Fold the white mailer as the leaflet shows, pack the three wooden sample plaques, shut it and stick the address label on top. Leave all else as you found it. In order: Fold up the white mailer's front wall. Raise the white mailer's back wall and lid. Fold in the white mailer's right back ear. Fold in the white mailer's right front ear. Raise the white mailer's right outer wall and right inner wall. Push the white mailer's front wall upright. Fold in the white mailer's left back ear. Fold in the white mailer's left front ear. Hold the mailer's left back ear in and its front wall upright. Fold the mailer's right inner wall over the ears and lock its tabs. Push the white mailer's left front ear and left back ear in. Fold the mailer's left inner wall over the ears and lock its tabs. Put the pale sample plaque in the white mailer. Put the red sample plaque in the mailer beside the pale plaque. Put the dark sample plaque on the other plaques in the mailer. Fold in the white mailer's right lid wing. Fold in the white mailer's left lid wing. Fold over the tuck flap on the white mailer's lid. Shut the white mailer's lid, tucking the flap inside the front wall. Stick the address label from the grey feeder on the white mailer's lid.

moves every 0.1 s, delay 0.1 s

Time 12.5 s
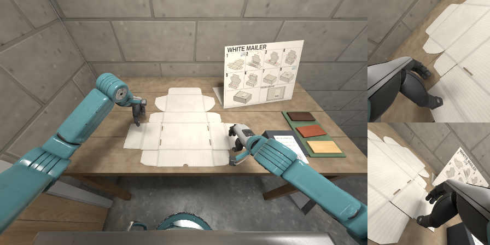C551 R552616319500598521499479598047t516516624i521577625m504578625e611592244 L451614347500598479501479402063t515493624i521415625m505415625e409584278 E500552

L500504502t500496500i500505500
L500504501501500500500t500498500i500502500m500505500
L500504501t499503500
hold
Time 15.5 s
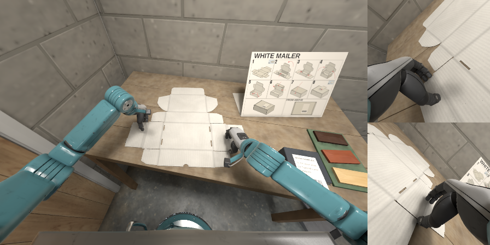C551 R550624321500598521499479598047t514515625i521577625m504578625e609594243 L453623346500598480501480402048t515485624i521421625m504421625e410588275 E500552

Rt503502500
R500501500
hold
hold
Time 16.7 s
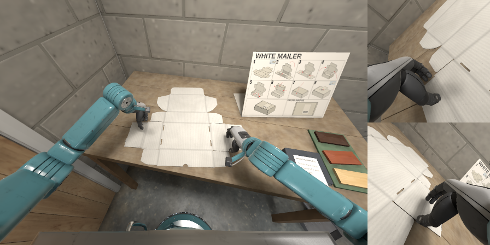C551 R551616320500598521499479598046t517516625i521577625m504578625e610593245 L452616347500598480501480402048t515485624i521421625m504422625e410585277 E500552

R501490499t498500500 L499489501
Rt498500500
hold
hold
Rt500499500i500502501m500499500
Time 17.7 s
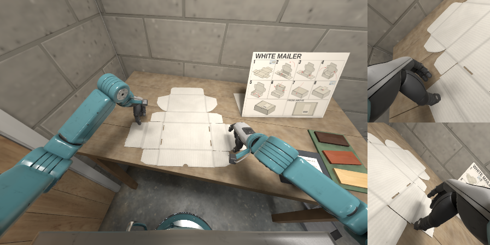C551 R552614320500598521499479598059t515500626i518596627m505551603e610592246 L452613347500598479501479402048t515485624i521421625m504422625e410584278 E500552

Ri499503499
Rm500499494
Rt500499500
hold
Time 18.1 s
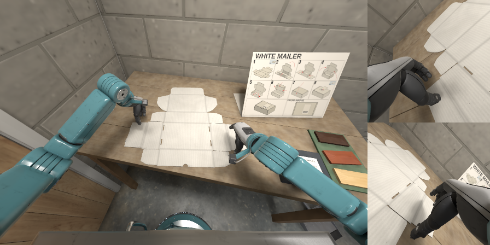C551 R552614320500598521499479598071t515488623i515605624m506544576e610592246 L452613347500598479501479402048t515485624i521421625m504422625e410584278 E500552

Rt500502501i500498501 Lt500501500i500499500m500499500
R496501498 L506501502501506499500
R490502494499499500500t500505501i500499500 L512502504502514499500t500502500i500499500m500498500
R486504492t500505501i500498501 L516502506502519498500i500499500
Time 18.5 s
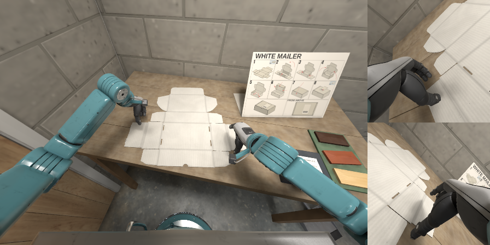C551 R551614319500598521499479598070t515489623i515604624m506544575e610593246 L452614348500598480498480402049t515485624i521421625m504421625e410584278 E500552

R486504492499499500500t500503500i500496501 L517502506502520498500t500502500i500499500
R486504492499499500500t500503501i500494502 L517502506502519498500t500502500i500498500m500498500
R486504492498499500500t500509502i500488503m500500498 L517502506502519498500
R486505492t500504500i500496500m500500499 L517502506502519497500t500503500i500497500m500497500
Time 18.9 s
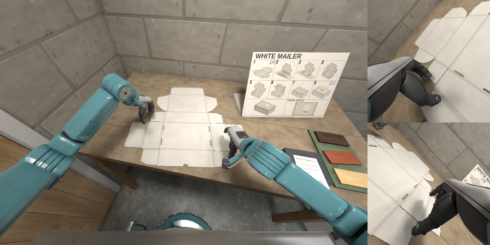C551 R544616315500598519498481598062t515495625i515599626m506544575e605597246 L460615351497599484467483407053t515487624i521419625m504419625e413583280 E500552

R486504492499499500500i500500499 L516503506502519497500t500501500i500499500m500499500
R486504491499499500500t500499499i500502498 L516503506502519498500t500503500i500498500m500498500
R486504491499499500500t500502499i500498499e490505502 L517502506502519498500t500501500m500499500
R486505492499499500500t500504500i500496500 L517502506502520498500t500503500i500497500m500497500
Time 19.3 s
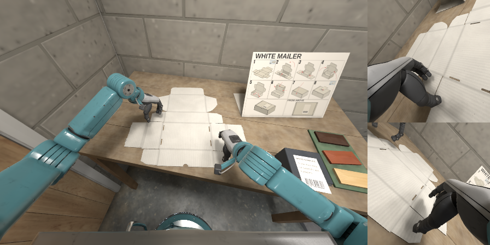C551 R539617312499598518496482598056t515499625i515595626m506544574e601599246 L466616353496599487445487418056t515489624i521417625m504417625e415582283 E500552

R486504492499499500500t500504499i500495498 L516502506502520498500t501501500i500499500m500499500
R486504492499499500500t500505497i500495496 L516502506502519498500t501503500i500497500m500497500
R486504492499499500500t500505494i500494493 L516502505502519497500t500501500i500499500m500499500
R486504492498499500500t500504493i500495492 L516502505503519497500t500503500i500497500m500497500
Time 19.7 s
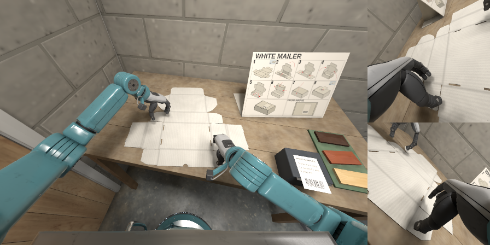C551 R533619309499599516495484599047t515504623i515588623m506544574e597602246 L473617356496599491423491436061t515491624i521415625m504415625e420580287 E500552

R485504492t500503494i500496492 L516502506503519498500t500501500i500499500m500499500
R486504492499499500500t500506492i500497494 L517502506502519498500t500503500i500497500m500497500
R486504492499499500500t500510497i500493499m500500499 L517502506502519498500t500501500i500499500m500499500
R486505491499499500500t500501498i500499499m500500501 L516502506502519498500t500503500i500497500m500497500
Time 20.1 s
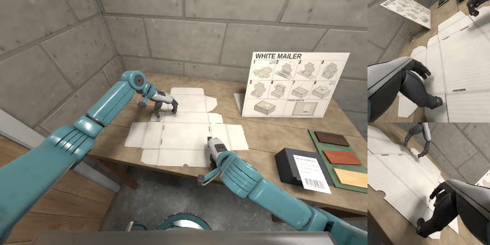C551 R527621305499599514494486599037t516510615i516582613m506544574e591604246 L480617358497600495408495460066t515493624i521413625m504413625e427576291 E500552

R486505492499499500500t501503494i501497494 L516502506502519498500t500501500i500499500m500499500
R486504492499499500500 L516502506502520498500t500504500i500497500m500497500
R486503492499499500500i500498496 L516502506502519499500t500503500
R490503494t500502498i500498499e494502502 L511501504502513499500
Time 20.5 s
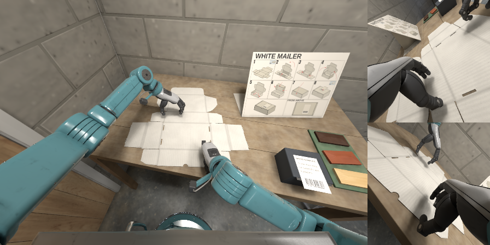C551 R521623301499599513492487599029t516516608i516577608m506544575e585607245 L488618361500600498400499491072t515497624i521410625m504410625e441567298 E500552

Rt500503499i501495499m500500499
Rt500501499i500499500m501500500
Rt500501500
hold
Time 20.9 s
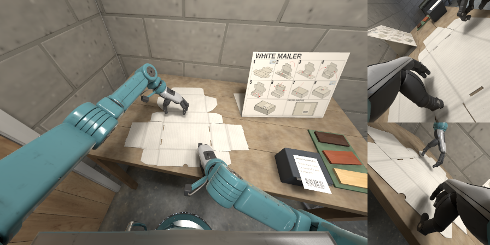C551 R519623300499599512492488599025t516518606i517574607m506544574e585607245 L490619362500600500400500499074t515498624i521409625m504409625e444565299 E500552

L500502500
L499508500
L499513499
L499515499
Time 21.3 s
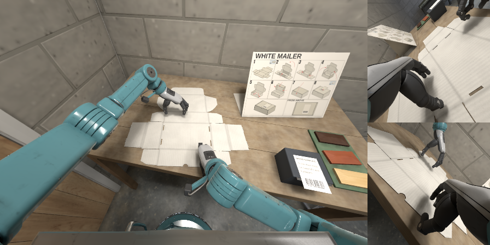C551 R519623300499599512492488599026t516519607i516575607m507544574e585607245 L490620362500600500400500499074t515498624i521409625m504409625e444565299 E500552

L499515499
L499514500
L499512500
L498512500
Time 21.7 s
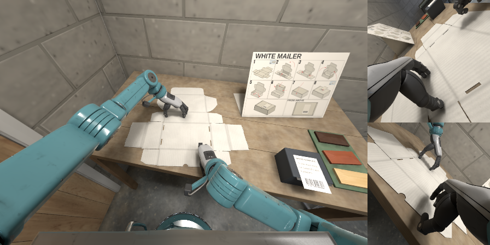C551 R519623300499599513492487599026t516519607i516575607m507544574e585607246 L490625362501600500400501499074t516498624i521409625m505409625e446565299 E500552

Lm499498501
L497512499
Lt499498500m499497501
hold
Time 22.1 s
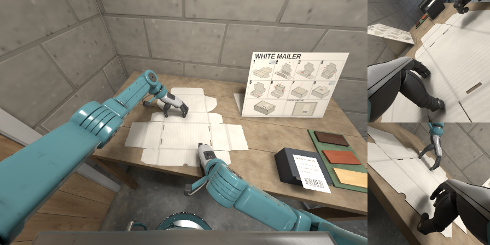C551 R519623300499599513492487599026t516519607i516575607m507544574e585607246 L490625363501600500400501499074t516499624i522409625m505410624e447564299 E500552

Lt498498501m499496502
R500506502502500500500 L497513499500500501500i499499500
R500513502504500501500 L497515499501500501500t498497501m498496502
R500515502504500501500 L497516499
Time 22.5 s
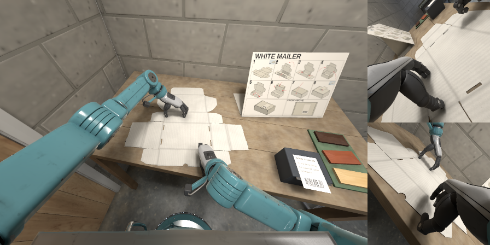C551 R519625300499599514492486599026t516519607i516575607m507544574e586607244 L490625363501600501400501499075t516499625i521408625m505410625e446565299 E500552

R500512503 Lt497497500i500501500m498494501
R501508506 Lt497496500
R501504509
R500501508 Lt496496500i501501500m497493501
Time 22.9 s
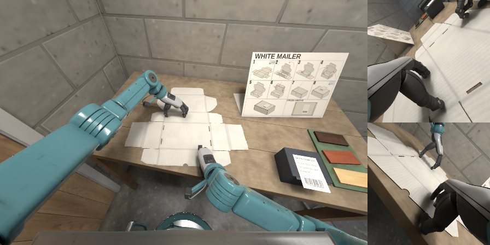C551 R519629302498598517492483598026t516519607i516575607m507544574e588606243 L490625363500600502400500499075t516499624i521408625m505410625e446565299 E500552

Lm497493502
Lt496495501m497492502
hold
hold
L497516499t495495500m497492502
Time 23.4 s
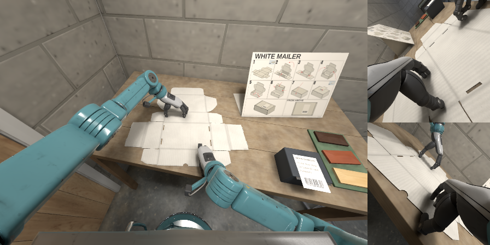C551 R519629303498598517492483598026t516519607i516575607m507544574e587606244 L490625363500600502400500499074t516499625i522409625m504410625e446566299 E500552

Rt500499500
R500502504
Lm497492501
hold
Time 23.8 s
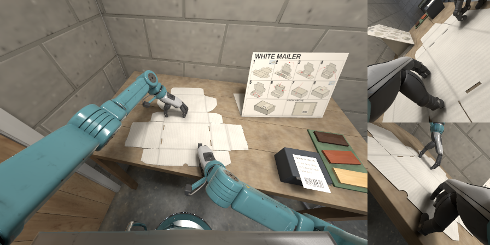C551 R519629303498598517492483598027t516518606i516575607m507544574e587606244 L490625363501600502400501499074t516498625i522409625m504409625e446566299 E500552

R501503503t501500500 Lt495495499
Rt501501500 Lm498491501
hold
Lt494496500
R500502504
R500502505 Lm498492502
hold
Rt500501500 Lt494496501
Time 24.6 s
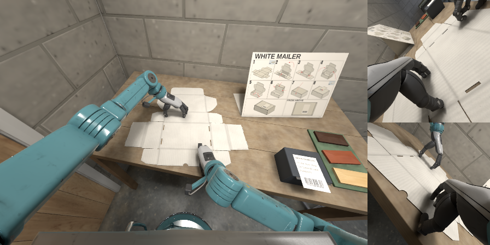C551 R519629303498599517492483598027t516518607i516575607m507544574e587606244 L490625363501600502400501499074t516498624i522409625m504408625e446566299 E500552

hold
hold
hold
R500501504501500500500
R500500504502500500500t500502499
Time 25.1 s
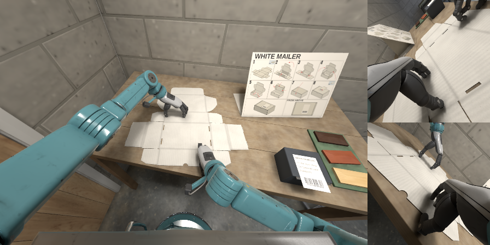C551 R519629303498599517492483598027t516518607i516575607m507544574e587606244 L490625363501600502400501499074t515498625i522409625m504409625e446566299 E500552

R500499504504500500500 Lm498491501
R500497504505500500500t500502499
R500496503506500501500 Lt494496499m499491501
R500494503507500501500
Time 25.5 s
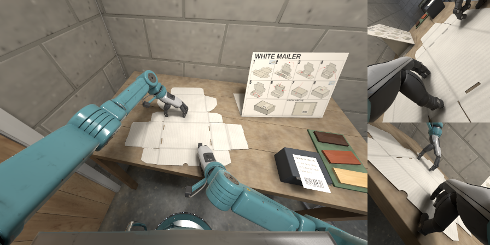C551 R519627304498597524492476597026t516518607i516575607m507544574e588606243 L490625363501600502400501499074t515497625i522409625m503408625e446566299 E500552

R500491503509500501500t500502499
R500489503509500501500 Lt494497500
R500487503507500501500
R501488504505501500500e501499503 Lm500492501
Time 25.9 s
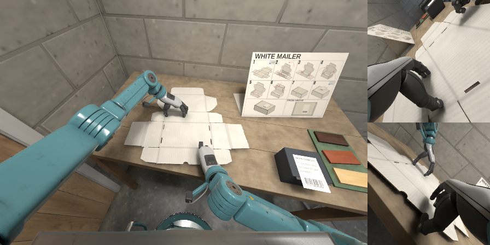C551 R519624304497594534492466594026t516519606i516575607m507544574e590606241 L490625363501600502400501498074t515497624i522409625m503408625e445566299 E500552

hold
R500498504
hold
Lt494498500
hold
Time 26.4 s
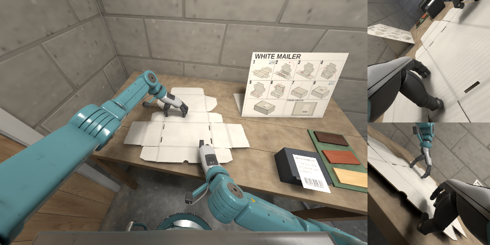C551 R519621304497593537493463593026t516519606i516575607m507544574e590606241 L490625363501600502400501498074t515497624i522409625m504408625e446566299 E500552

hold
R500499504 Lt495498500m500492501
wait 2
Rt500501500
hold
Lt495499500
R500500504
R500495505500499500500 Lm500492501
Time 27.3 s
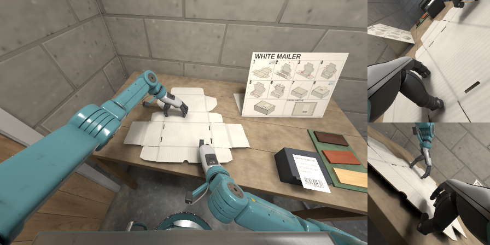C551 R519621304497593537493463593026t516519607i516575607m507544574e590606242 L490625363501600502400501498074t515497624i522409625m504408625e446566299 E500552

R500489507499499500500
R500486508t500501499
R500485509499499500500
R500485509498499500500
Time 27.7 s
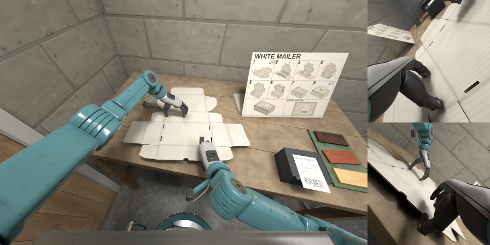C551 R519616305497593536492464593027t516518607i516575607m507544574e589606244 L490625363501600503400501498074t515497625i522409625m504408625e446566299 E500552

R500486509498500500500
R500491508t501502499
R500498504499500500500t500501500
Rt500499500
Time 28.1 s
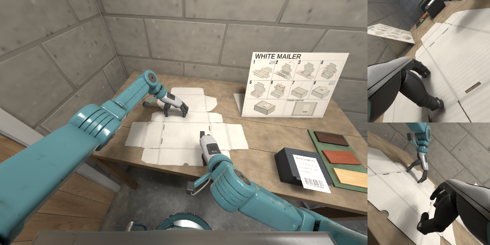C551 R519611307497594534491466594025t517519606i516575607m507544574e586606247 L490625363501600502400501498074t515498625i522409625m504408625e446566299 E500552

Lt495499499
hold
R498507500497498500500
R494518496492495499500 Lt495499500m500493501
R491526493489492498500e502499502
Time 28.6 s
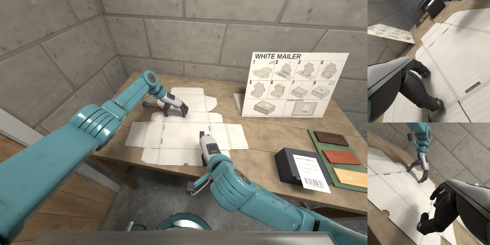C551 R519613306496595531489469594026t517519606i516575607m507544574e586606247 L490625363501600503400501498074t515498624i522409625m504408625e446566299 E500552

R489528492487491498500e502499503
R492522494490493499500e501499502
R496511497
R499504500498499500500
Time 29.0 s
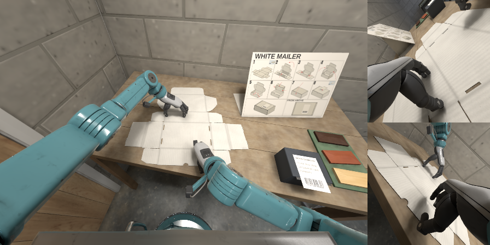C551 R515622302496598517479483596026t517519606i516575607m507544574e587606248 L490625363501600502400501498074t515498624i522409625m504408625e446566299 E500552

Li499500500
hold
R500502502
R500509502501500500500
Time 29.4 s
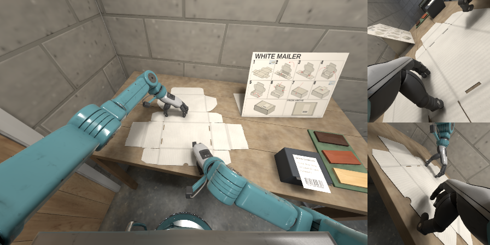C551 R515623302496599515478484596026t517519606i516575607m507544574e587606248 L490625363501600502400501498074t515498624i521409625m504408625e446566299 E500552

R500516503502500500500 Lt495499501
R500517503
R500512504
R500507506
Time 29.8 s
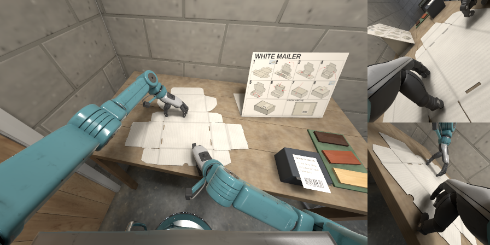C551 R515628302496598517478482596026t517519606i516575607m507544574e588606246 L490625363500600502400500498074t515498625i521409625m504408625e446566299 E500552

R500503508 Lt497501500i500501500m500496501
R501502507 Lt500496500i500504500m500501500
Lt500491500i500507501m500504500
Rt500501500 Lt501486500i500509501m500505500
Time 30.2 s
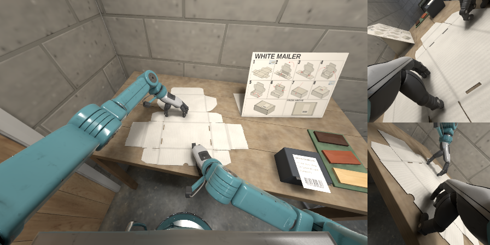C551 R515629304496598517478483596027t517518606i516575607m507544574e588606246 L490625363500600503400500498074t515499625i521410625m504409625e446566299 E500552

R500503504 Lt500488501i500507501m500503501
Lt500491500i500506500
R500502504t499501500 Lt500494500i501504500m500499500
R501501504501500501500t499502500 Lt500496500i501502500
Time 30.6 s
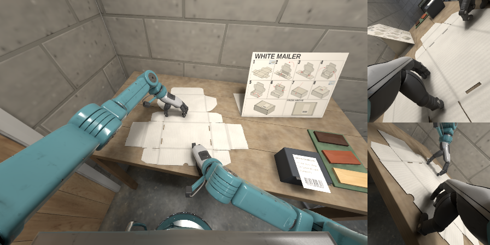C551 R514629304496598517478483596027t517518607i516575607m507544574e588606246 L490625363500600503400501499072t515499625i520410625m504412625e446565299 E500552

R501500503503500501500 Lm500498500
R501498503504500501500 Lt500497501i501501501
R500497503505500501500 Lm500498501
R500496503506500501500t498503499 Lt500498500
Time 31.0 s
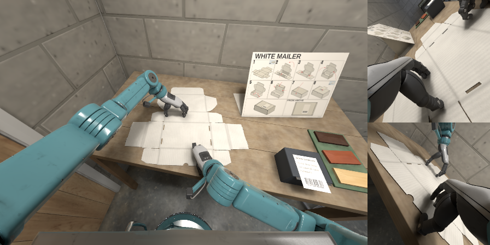C551 R515628304495598520478479595027t517517607i516575607m507544574e589606245 L490625363500600502400500499073t515498625i521410625m504411625e446565299 E500552

R500494502508500501500 Li501500500
R501492502511500502500 Lt500496500i500501500
R501493502510500502500 Lt500497500
R501496503
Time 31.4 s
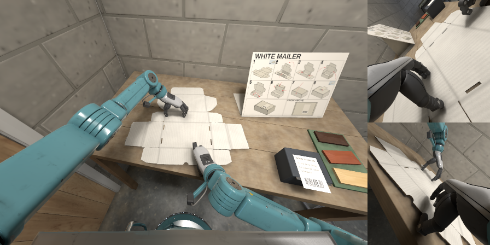C551 R515625304493594533479467592027t517517607i516575607m507544574e591606242 L490625363501600502400501499073t515499624i521410625m504411625e446565299 E500552

Rt498504498 Lt500498500i501500500
Lm500498500
L497516497499500501500
hold
Rt499502499
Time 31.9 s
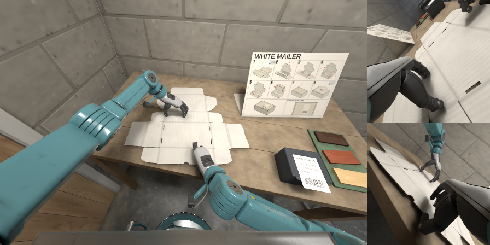C551 R515625303492594535479465591025t516519606i516575607m507544574e591605241 L490625363501600503400501498074t515499624i520409625m504410625e446566299 E500552

R500499505501500501500
R500495504503500501500
R500490505505500501500t500502499
R500488505506500501500
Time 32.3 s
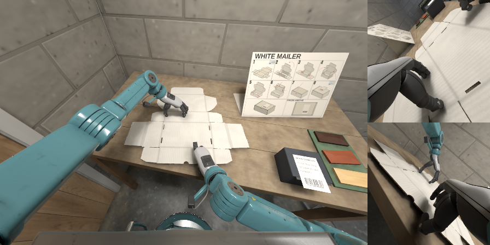C551 R514623303491593537479462590025t515519606i516575607m507544574e592605240 L490625363501600503400501498074t515499624i520409625m504410625e446566299 E500552

R501487505506501501500
R500487506t500501499
R500486507
R500486507500500500500
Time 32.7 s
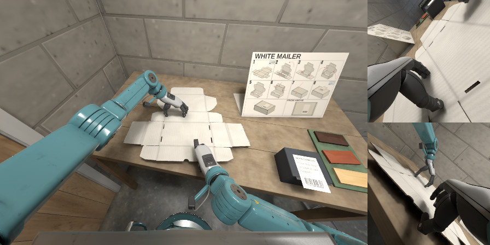C551 R515618304490590542480457588025t516519606i516575607m507544574e592605239 L490625363501600503400501498074t515499624i520409625m504410625e446566299 E500552

R500486507499500500500t501501500
R500485507498500500500t500501500
R500486506498500499500
R500492504t500499500
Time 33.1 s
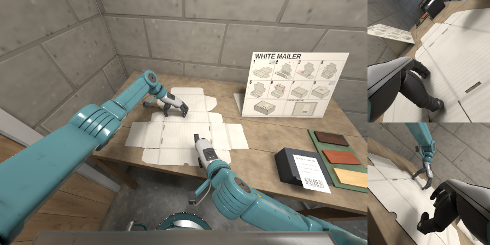C551 R515612306490591541480458589025t516520606i516575607m507544574e590606243 L490625363501600503400501498074t515499624i521409625m504410625e446566299 E500552

R500498502499500500500
hold
hold
hold
L495516498 B499500498
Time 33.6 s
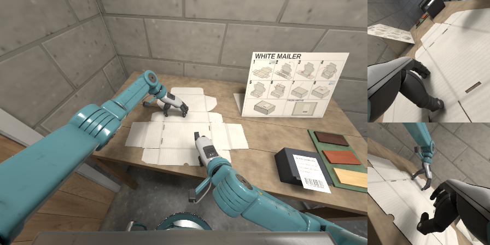C551 R515610306491591540480459589026t517519606i516575607m507544574e588606244 L490625363501600503400501499074t515499624i521409625m504410625e446566299 E500552

L492516499499499501500 B498501495
L489516499499498501500 B497501492
L485516500499498501500 B496502489
L482516501499497501500 B495502485
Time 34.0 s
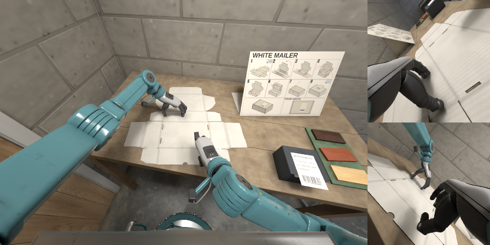C551 R515610306491591540480459589026t517519606i516575607m507544574e588606245 L487625364501600502400501497074t515499624i521409625m504410625e444566299 E500552

L480516501499497501500 B494502483
L478516502499496501500 B493502481
L477516502499496501500 B492503480
L476516501499496501500 B492503478
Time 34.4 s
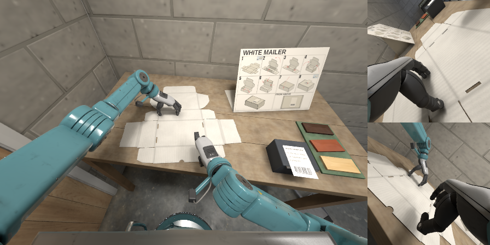C551 R515610306491591540480459589026t517519606i516575607m507544574e588606244 L479625366501600503400501491074t515499624i521409625m504410625e439567299 E500552

L475516501499496501500 B492503478
L475516500499496501500 B492503478
L476516500499496501500 B492503479
L477516499499496501500 B492503480
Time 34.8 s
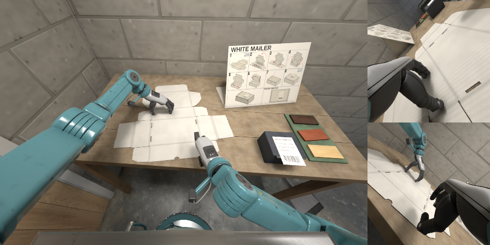C551 R515610306491591540480459589026t517519606i516575607m507544574e588606244 L470625368500600503401501484074t515499624i520409625m504410625e433568298 E500552

L479516499499496501500 B493502482
L481516498498497500500 B494502484
L484516497498498500500 B495502487
L487516497499498501500 B496502490
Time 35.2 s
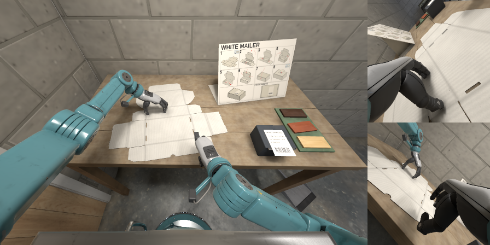C551 R515610306491591540480459589026t517519606i516575607m507544574e588606245 L463625368500600503402501479074t515499624i520409625m504410625e430568297 E500552

L490516496 B498501493
hold
hold
hold
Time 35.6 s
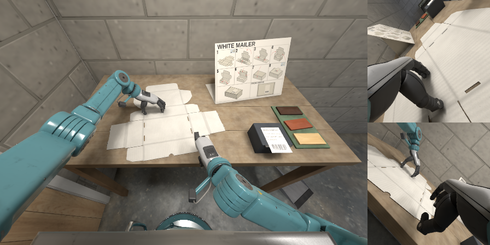C551 R515610306491591540480459589026t517519606i516575607m507544574e588606244 L461625369500600503403501478074t515498624i520409625m504409625e428569296 E500552

hold
R488507509494496498500 L500501501500500500500
R476514516489491496500
R471517519486489496500
R473517517486490496500 Lt500501500i500499500
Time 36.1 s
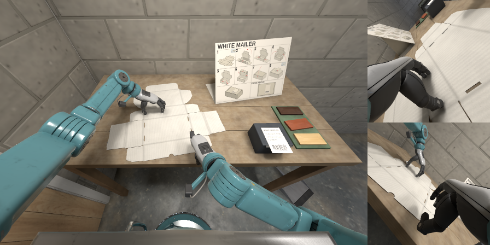C551 R510613308491594532473467590026t517519606i516575607m507544574e584606249 L461625368500600503403501478073t515497624i521409625m504409625e428569295 E500552

R479521514489493497500
R487523510492495498500 L499502500
R494516505
R498506502
